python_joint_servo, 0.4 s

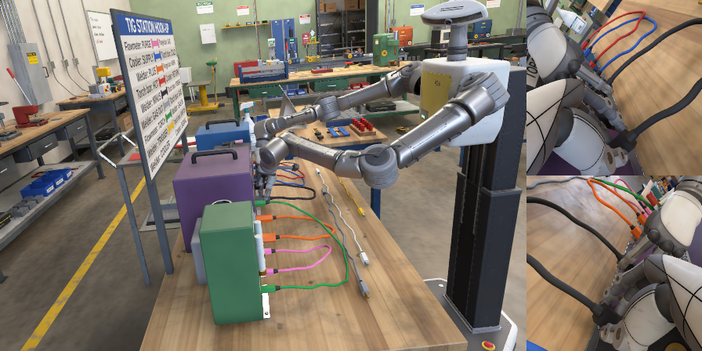R joints 63 34 -55 72 89 -58 -54, 763 -88 72, 22 -1 -98, 2 100 0, 18, tips 16 32 134, 32 65 135, 7 67 135, -11 47 60. L joints 59 25 -46 73 75 -63 -49, 761 33 75, 25 1 -97, -3 100 0, 17, tips 16 -33 134, 29 -66 135, 1 -66 135, -12 -46 60. Torso joints 800. Base. Camera 779 1316 650, -1 -93 -36, -99 5 -9
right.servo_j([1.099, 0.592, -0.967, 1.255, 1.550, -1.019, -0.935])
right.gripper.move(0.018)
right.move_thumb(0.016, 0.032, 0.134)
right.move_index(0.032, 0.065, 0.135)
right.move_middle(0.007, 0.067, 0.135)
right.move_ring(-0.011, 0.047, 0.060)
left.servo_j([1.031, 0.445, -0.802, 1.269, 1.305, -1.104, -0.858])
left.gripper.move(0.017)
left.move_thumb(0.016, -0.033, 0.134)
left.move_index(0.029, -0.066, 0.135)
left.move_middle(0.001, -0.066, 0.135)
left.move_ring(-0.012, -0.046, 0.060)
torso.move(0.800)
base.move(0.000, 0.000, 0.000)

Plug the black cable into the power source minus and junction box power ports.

right.servo_j([1.098, 0.593, -0.962, 1.257, 1.556, -1.019, -0.951])
right.gripper.move(0.019)
right.move_thumb(0.016, 0.032, 0.133)
right.move_index(0.028, 0.066, 0.135)
right.move_middle(0.008, 0.069, 0.136)
left.servo_j([1.027, 0.448, -0.799, 1.277, 1.301, -1.098, -0.856])
left.gripper.move(0.019)
left.move_thumb(0.016, -0.032, 0.134)
left.move_index(0.029, -0.068, 0.135)
left.move_middle(0.003, -0.067, 0.135)
left.move_ring(-0.011, -0.046, 0.060)
